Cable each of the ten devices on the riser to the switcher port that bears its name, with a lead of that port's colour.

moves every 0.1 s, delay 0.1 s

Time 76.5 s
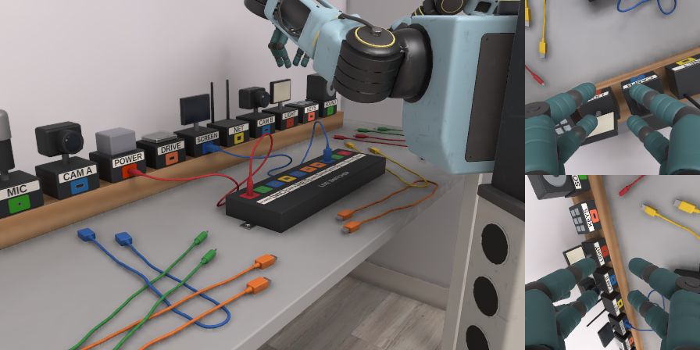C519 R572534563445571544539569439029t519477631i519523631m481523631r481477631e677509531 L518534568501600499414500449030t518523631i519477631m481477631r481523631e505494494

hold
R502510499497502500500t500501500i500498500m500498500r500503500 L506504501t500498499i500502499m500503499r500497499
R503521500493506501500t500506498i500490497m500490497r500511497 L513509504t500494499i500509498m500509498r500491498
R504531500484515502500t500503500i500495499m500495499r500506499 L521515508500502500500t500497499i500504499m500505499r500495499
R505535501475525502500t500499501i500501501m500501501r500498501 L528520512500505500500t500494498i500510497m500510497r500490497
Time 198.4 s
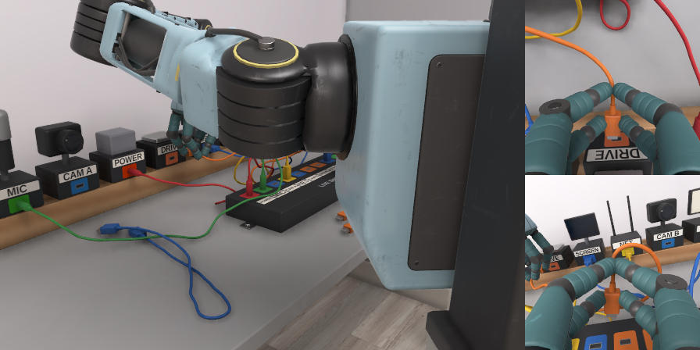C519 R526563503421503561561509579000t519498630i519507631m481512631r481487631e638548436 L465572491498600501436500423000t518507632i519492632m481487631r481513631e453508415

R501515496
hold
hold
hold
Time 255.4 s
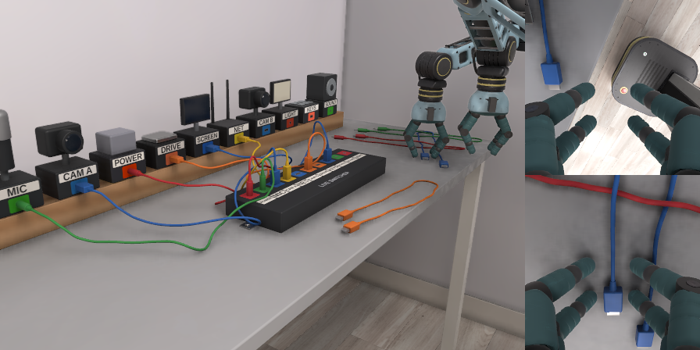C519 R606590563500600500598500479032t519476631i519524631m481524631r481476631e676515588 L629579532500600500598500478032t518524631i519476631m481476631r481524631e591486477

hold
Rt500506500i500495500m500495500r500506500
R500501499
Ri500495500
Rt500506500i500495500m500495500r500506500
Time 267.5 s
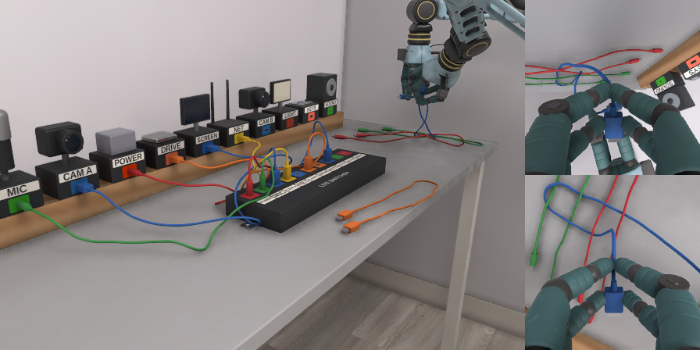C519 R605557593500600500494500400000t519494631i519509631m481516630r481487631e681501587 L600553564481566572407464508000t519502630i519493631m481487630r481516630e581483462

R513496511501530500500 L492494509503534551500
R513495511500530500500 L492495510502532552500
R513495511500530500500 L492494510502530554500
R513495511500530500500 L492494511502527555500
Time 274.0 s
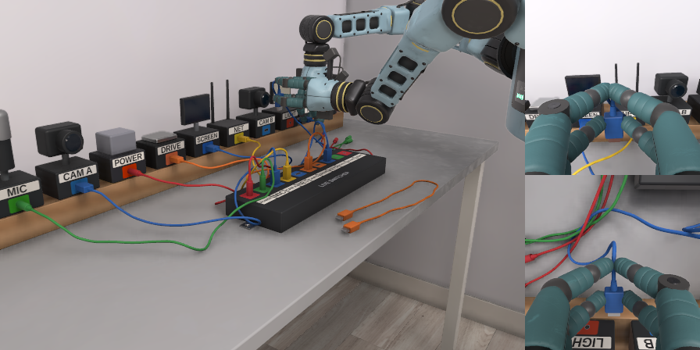C519 R533569565500600501440501420000t519493631i519509631m481516630r481487631e605508590 L510543514420500560560505580000t519502630i519493631m481487630r481516630e574496422

R473504478500501500500 L521521449e491523445
R465507473499501500500 L526532442502502502500e492534439
R464510475499502500500 L525545452503502502500e492548449
R467512481 L521554467503503503500e493561463
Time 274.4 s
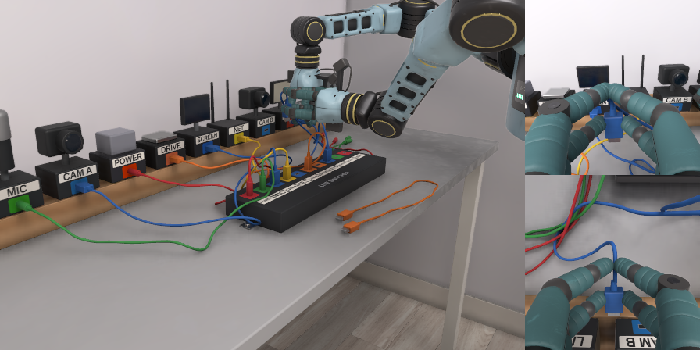C519 R524570559501600501440501420000t519493631i519509631m481516630r481487631e594507583 L516550499421499561561505579000t519502630i519493631m481487630r481516630e571505404

R475514491499501500500 L514553484e494557482
R483514498 L508544493e497548490
R491510501 L504528498e498531496
hold
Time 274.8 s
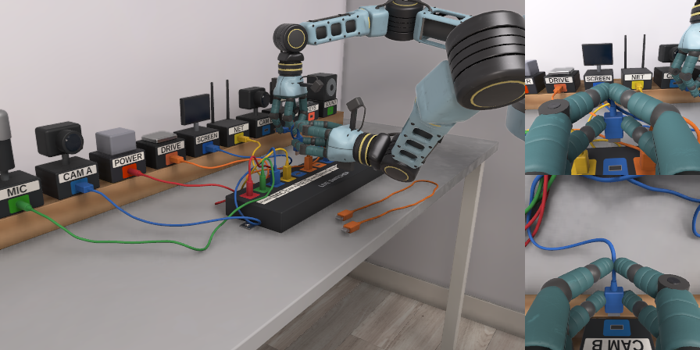C519 R517574556502600500439501421000t519493631i519509631m481516630r481487631e589508578 L520564494422496563563504578000t519502630i519493631m481487630r481516630e569518400

hold
hold
hold
hold
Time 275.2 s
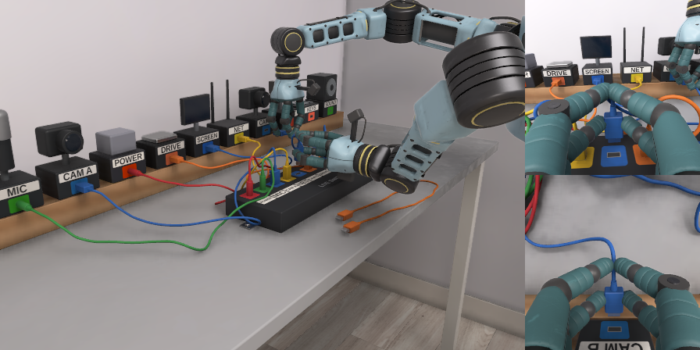C519 R515576557501600500439501421000t519494631i519509631m481516630r481487631e588509577 L520568494423496563563505578000t519502630i519493631m481487630r481516630e569522399

R495498503 L500504498
R489498507 L500508498
R487498509 L500511498
R489499508 L500512499501500501500e501517499
R492499506 L500510499e501517499
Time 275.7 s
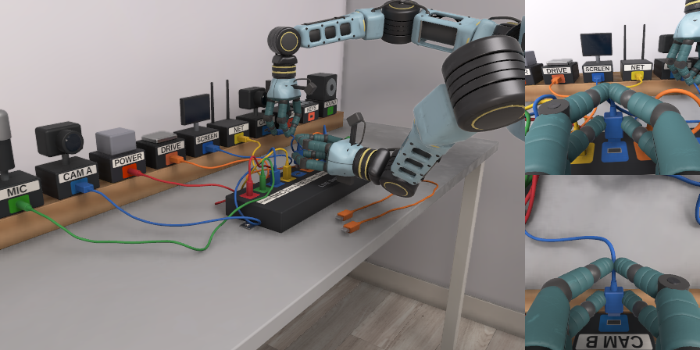C519 R513575558502600499439501421000t519494631i519509631m481516630r481487631e586509576 L520570494423496563563504578000t519502630i519493631m481487630r481516630e569524400

R494498504501501501500 L501510499e502519497
R496499503 L501508499500499499500
L500507499499499498500
Rt500534474 L500506499
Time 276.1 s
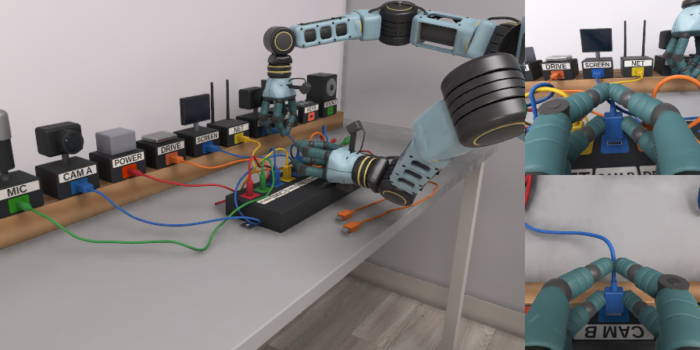C519 R510575560501600500438501421000t519494631i519509631m481516630r481487631e585510574 L520573493422495563563504578000t519502630i519493631m481487630r481516630e570529399

R500500500500500500500 L500505500499500499500
hold
hold
Ri500454457
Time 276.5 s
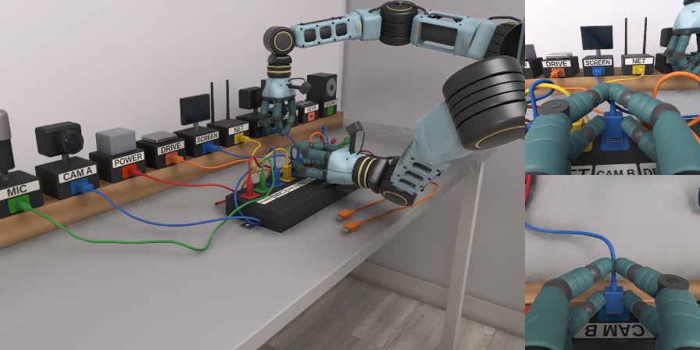C519 R510575560501600500438501421000t519494631i519509631m481516630r481487631e584510573 L520573494422496563562504578000t519502630i519493631m481487630r481516630e570529399

hold
hold
hold
hold
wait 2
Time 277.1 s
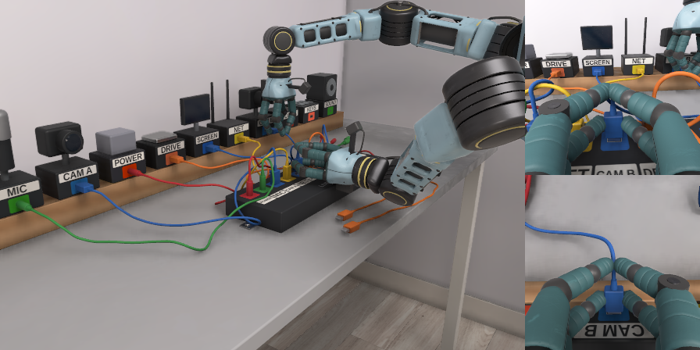C519 R510575560501600500438501421000t519494631i519509631m481516630r481487631e584510573 L520573494422496563562504578000t519502630i519493631m481487630r481516630e570529399

R498499501 L501505499499500499500
R497499502 L501507499
R495499503 L501509499
R495499504 L501510499499500499500
R494499505 L501511499
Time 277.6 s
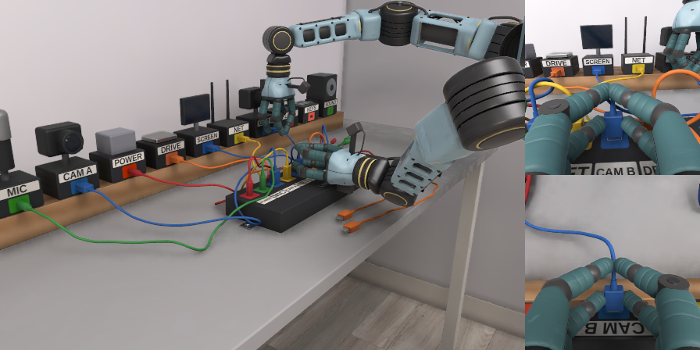C519 R510575561501600500438501421000t519494631i519509631m481516630r481487631e583511573 L520574493422496563562504578000t519502630i519493631m481487630r481516630e570530399

R494499504 L501512499
R495499503 L500511499
R495500503 L498509501
R496501503
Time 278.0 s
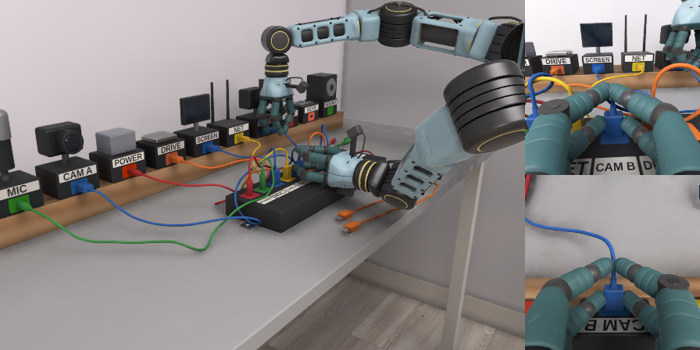C519 R509575561502600500438501421000t519494631i519509631m481516630r481487631e583511572 L520575493422496563562504578000t519502630i519493631m481487630r481516630e570531399

R496502503 L498507501
hold
R497501502 L499506501
R499501501 L499503500
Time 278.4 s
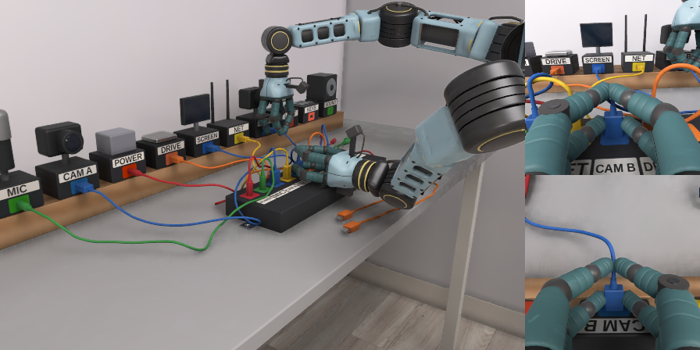C519 R509575561502600500438501421000t519494631i519509631m481516630r481487631e583511572 L520575493422496562562504578000t519502630i519493631m481487630r481516630e570531400

R501500499 L500501500
R502500498 L500500499
hold
hold
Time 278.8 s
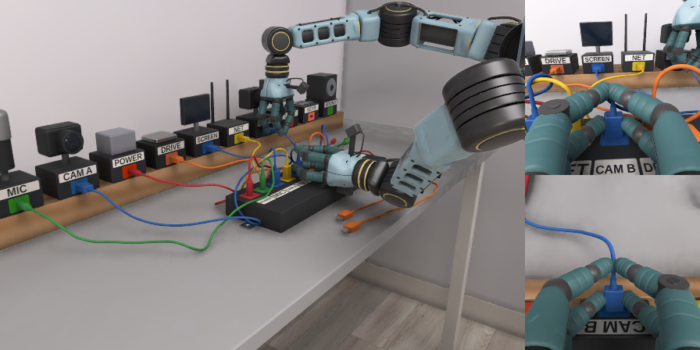C519 R509576561501600500438501422000t519494631i519509631m481516630r481487631e583511573 L520575494422497563563504578000t519502630i519493631m481487630r481516630e570530399

R501499499
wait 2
Rt500531478i500457463m500457468r500542467 Lt500473480i500542463m500541468r500458470
Rt500514490i500475483m500473485r500526485 L500500500t500490492i500523483m500525486r500474486
R500499499t500492498i500503497m500497498r500500498 Lt500512500i500495498m500500499r500497499
Rt500484500i500514500m500507501r500490501 L501500499t500520501i500484500m500490501r500507501
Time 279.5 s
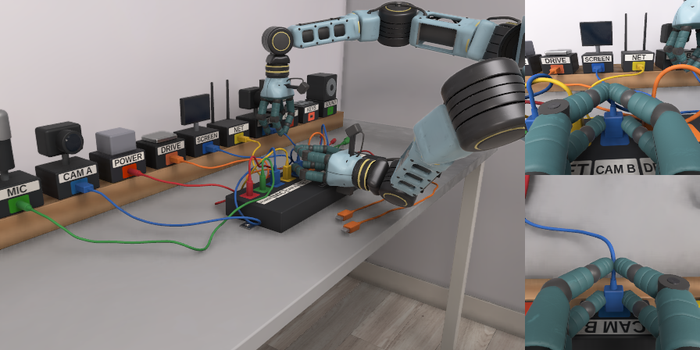C519 R509576561501600500438501421000t519492631i519508631m481516630r481486631e584511573 L520575494422497563562504578000t519504629i519494630m481486630r481516630e570530399

R500496500t500483501i500517501m500508501r500490501 L503500497i500480501m500489501r500507501
R501491500t500488501m500508501r500491501 L507500494i500486502m500490501r500507501
R501484499t500496500i500506500m500504500r500496500 L512499490i500494500m500495500r500503500
R502477499t500501500i500501500m500501500r500499500 L517499486i500499500m500496500
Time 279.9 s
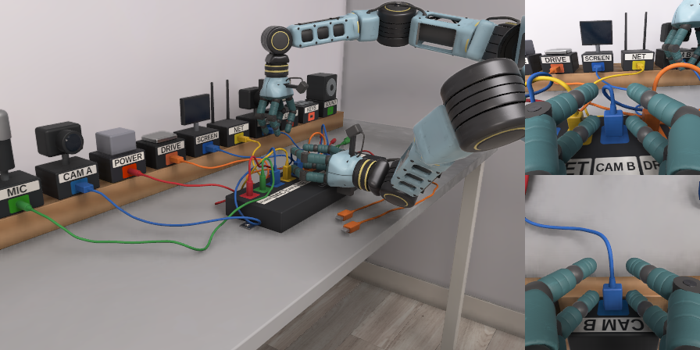C519 R509574561501600500438501421031t519476631i519523631m481523631r481476631e584510573 L521575493422498563562504578029t519522631i519477631m481477631r481523631e570530398

R503469497m500499500r500501500 L521496483m500499500
R504461497e502483496 L523491482500500499500m500501500
R503461497e501484495 L518480486502500496500
R503464497500499500500 L511470491504500489500
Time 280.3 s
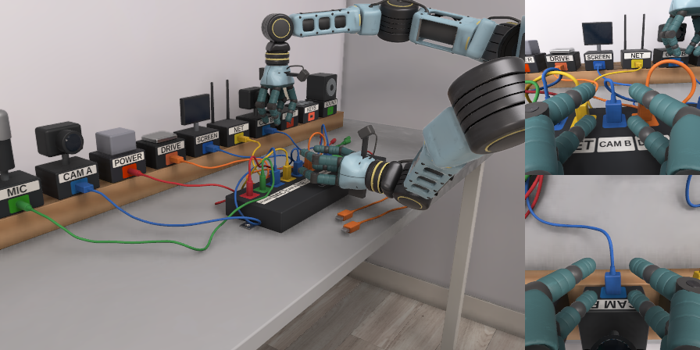C519 R509565561501600500438501421030t519477631i519523631m481523631r481476631e585506573 L527574488422498563562504578030t519523631i519476631m481476631r481524631e571528392

R502465496500496500500 L503461495509499476500
R501463493500492500500 L500455497515497463500
R500459487500487500500 L500453497519493452500
R500459479500484500500 L501452496522489446500e516446484
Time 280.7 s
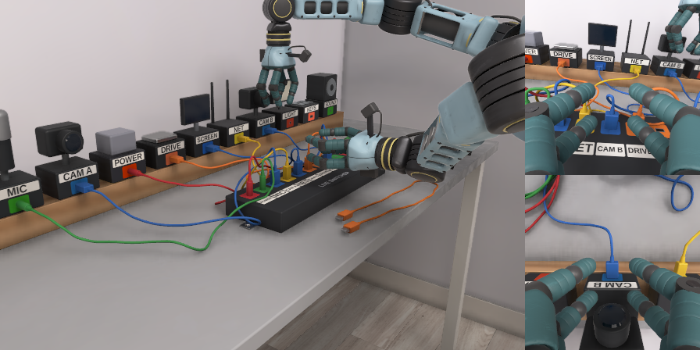C519 R510553560501600500442500418030t519477631i519523631m481523631r481477631e585502571 L528563486422513561558480579030t519523631i519476631m481477631r481524631e574517385

R499461472500482500500 L501454494522484444500e517443492
R498465466500481500500 L500455493521480443500
R498469462500481500500 L498455491519475444500
R498473460500483501500 L497454489518473447500
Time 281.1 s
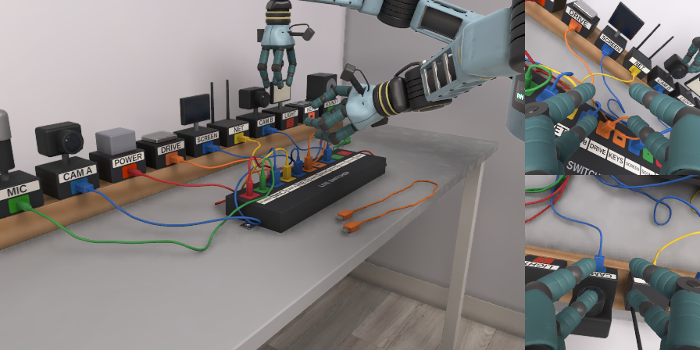C519 R509543553501600500456500410030t519477631i519523631m481523631r481477631e583499567 L527551484428540556526441576030t519523631i519476631m481477631r481524631e578503382

R498478462500487501500e491489474 L497455487514475456500
R499482466500491501500 L497459486510480467500
R500488477500495500500 L499471489506487479500
R500493487 L500484493
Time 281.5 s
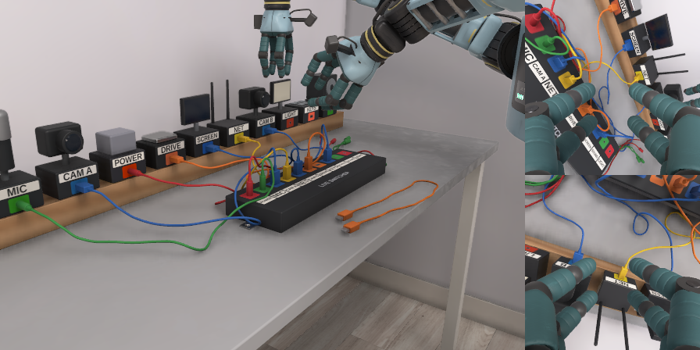C519 R508535541501600500471500404030t519477631i519523631m481523631r481477631e581495559 L525538480440565547473429565030t519523631i519476631m481477631r481524631e584490383

R501497495
hold
hold
hold
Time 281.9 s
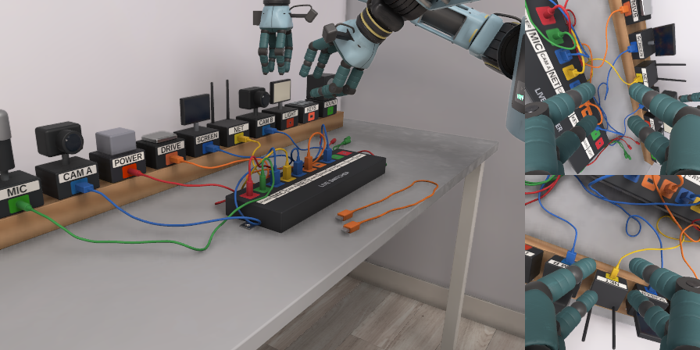C519 R508534538501600500474500404030t519477631i519523631m481523631r481477631e580495557 L525534479444570545462430561030t519523631i519476631m481477631r481524631e585489383

hold
hold
hold
R502500500
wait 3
B500500497
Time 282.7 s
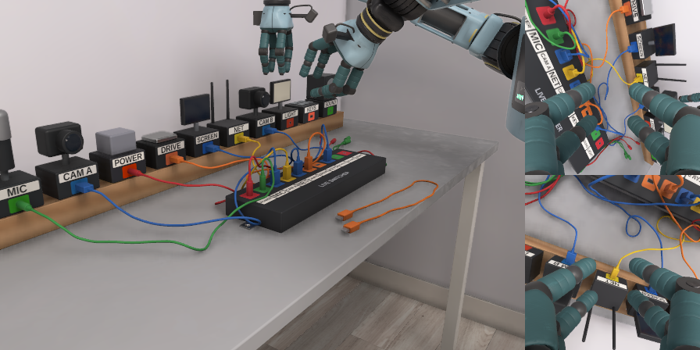C519 R508534538501600500473500404030t519477631i519523631m481523631r481477631e580495557 L525534479444570545462430561030t519523631i519476631m481477631r481524631e585489383

B502498489
B504497478
B507495466
B509493454
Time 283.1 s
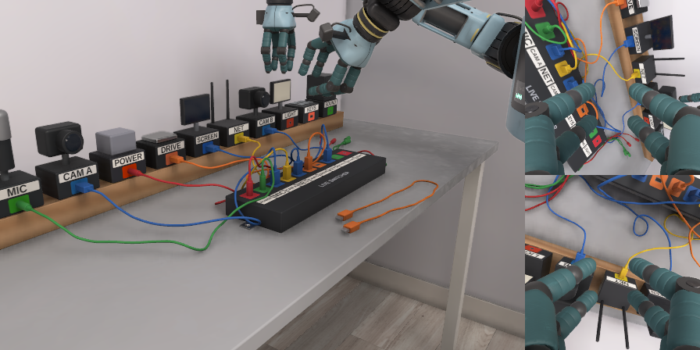C519 R510534544501600500469500405030t519477631i519523631m481523631r481477631e582495560 L525534484446570547465430563030t519523631i519476631m481477631r481524631e582489386

B510491444
B511490435
B513489429
B514488424
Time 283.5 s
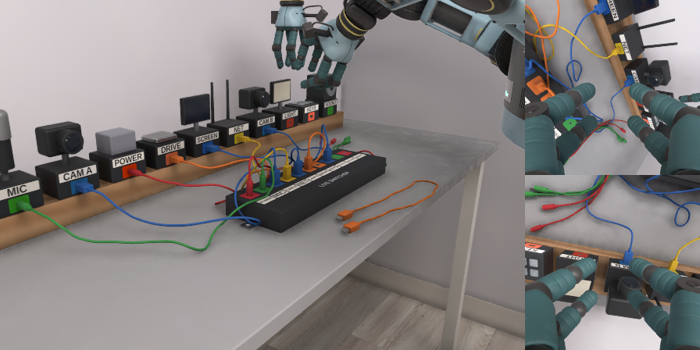C519 R522534576501600500451500413030t519477631i519523631m481523631r481477631e597495578 L525534514456570557478430568030t519523631i519476631m481477631r481524631e560489408

B514488421
B514487419
R502499500 B514487419
B514488422
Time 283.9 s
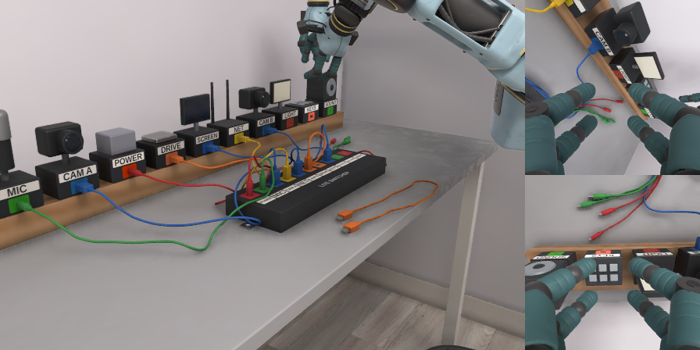C519 R540534606501600500435500424030t519477631i519523631m481523631r481477631e611495590 L531534545469570565492430571030t519523631i519476631m481477631r481524631e546489429

B513489426
B512490433
B511491441
B509492450
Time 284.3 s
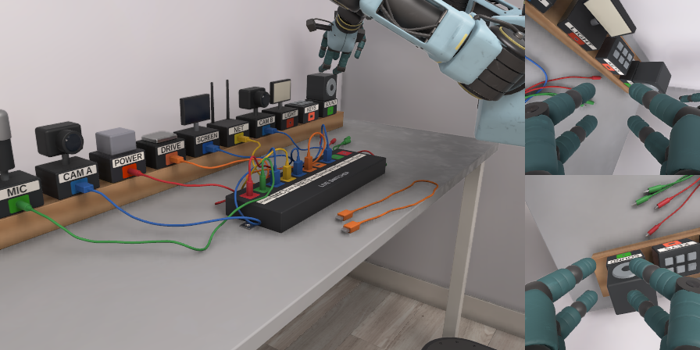C519 R568534634500600499419500441030t519477631i519523631m481523631r481477631e637495604 L545534576484570570508431571030t519523631i519476631m481477631r481524631e532489464

B507494460
B505496472
B503498484
hold
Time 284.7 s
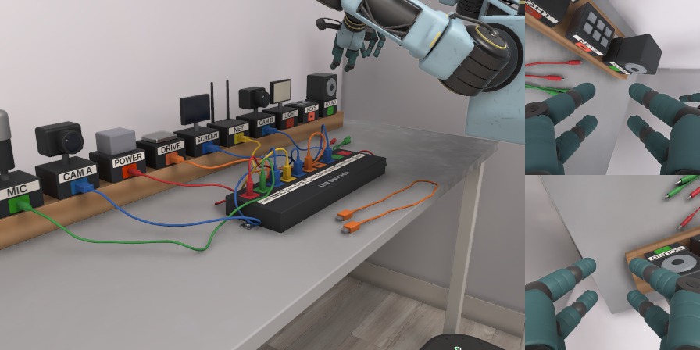C519 R581534643500600499414500448030t519477631i519523631m481523631r481477631e646495607 L553534588491570571515431570030t519523631i519476631m481477631r481524631e530489477

hold
hold
hold
hold
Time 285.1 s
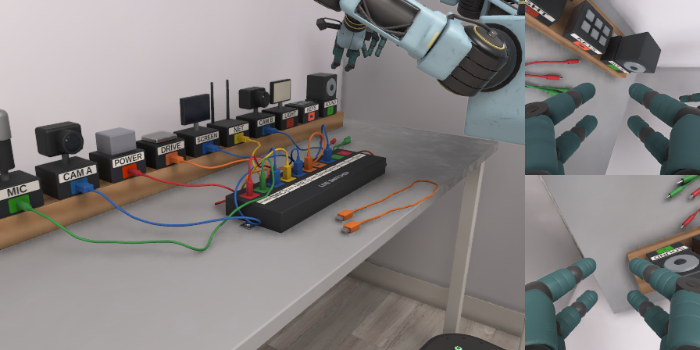C519 R581534642500600500414500448030t519477631i519523631m481523631r481477631e646495607 L552534587491570571515430570030t519523631i519476631m481477631r481524631e530489477

R501508495t500504500i500496500m500495500r500505500 L499511499499498498500t500498500i500503500m500503500r500497500
R501518489500499500500t500505500r500506500 L498522499496495495500t500494498i500510497m500511497r500489497
R502531483500496500500t500505500i500496500m500495500r500506500 L497533499491487487500t500498500i500503500m500502500r500497500
R502540478500492500500t500505500i500496500m500495500r500505500 L496538501486479480500t500491498i500513496m500513496r500487496
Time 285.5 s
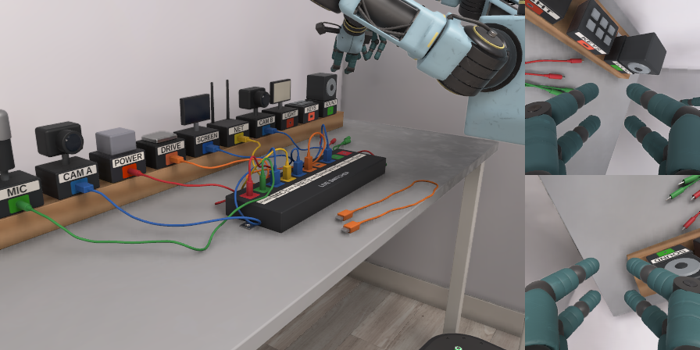C519 R581537641501600500415500448023t519481631i519520631m481519631r481481631e647495607 L552538587491571569511432572022t519519630i519481630m481482630r481518630e529490478

R502547475500488501500i500496500 L496540501481469474500t500502501i500497501m500497501r500503501
R502550473500486501500t500502499i500497499m500496498r500505498e515514510 L496540501478463472500e509509537
R502551473500484501500t500508497i500487496m500486495r500515495e512514508 L497539501475459473500e513509541
R502552473499483500500t500500501i500498500m500500501r500500501e508514507 L497538501474456475500i500497501e517511544
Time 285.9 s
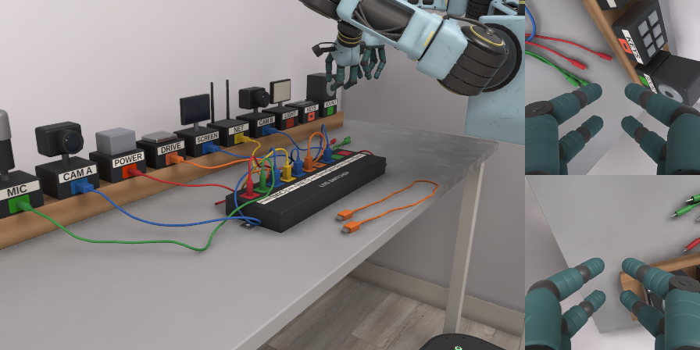C519 R581551634500600501421500438014t519486630i519516630m481514630r481486630e654499611 L550551588493586551469450581022t519520631i519481630m481482630r481518630e530493486

R502552474499483500500t500498501m500503501r500496501 L497538501474454479500e519515547
R502551476499484500500m500506502r500493502 L497539501473453482500e522519548
R502546480500487500500 L496540501474455487500
R501539484500490501500 L497540501477459491500
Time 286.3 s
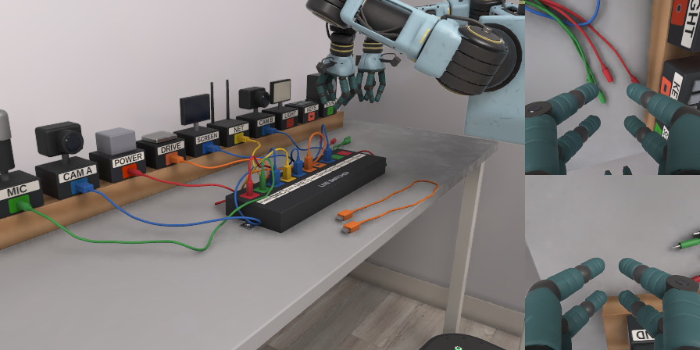C519 R581568626500600500434500425012t519485631i519514630m481514631r481486631e656503613 L549563588497598521424484563025t519521631i519480631m481480631r481520631e536497500

R501530488 L497536500483469495500
R501522491 L498530500489479498500
R501513494 L498520499494489499500
hold
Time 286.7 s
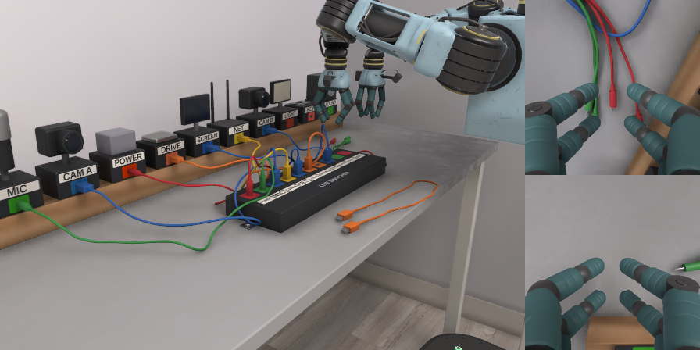C519 R581578623500600500439500421013t519485631i519514630m481515631r481485631e656507614 L548575588500600501407499536025t519521631i519480631m481480631r481520631e542504511

L499504498
hold
hold
hold
L499511495504500499500t500496500i500504500m500504500r500496500
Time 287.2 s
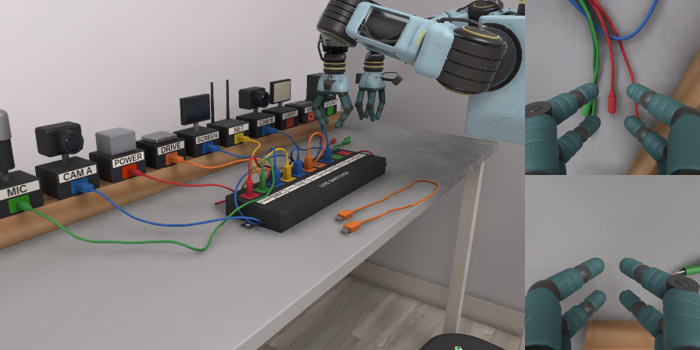C519 R581579623500600500439500421013t519485631i519514630m481515631r481485631e656508614 L548577588500600500406500534025t519521631i519480631m481480631r481520631e542507513

L498523491507501498500e485505486
L498532490507501498500t500500501i500501500m500501500r500500501e485509487
L498534493506501498500t500492498i500513496m500512496r500488496e490512494
L500529496t500499500i500501500m500501500r500499500
